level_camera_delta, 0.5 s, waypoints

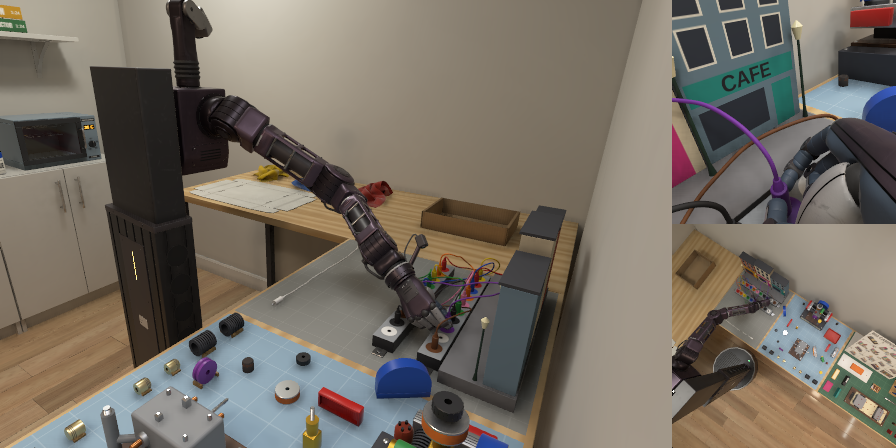R 234 451 678, 75 66 -6, -6 -1 -100, 2, tips 16 28 90, 16 48 92, 6 38 53, -8 36 47, -19 36 42. Base. Camera 490, 1 35 94, 100 -3 0

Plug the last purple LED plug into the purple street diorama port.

R500498501501497518506t500496500i500504500m500500500r500499500l500500500
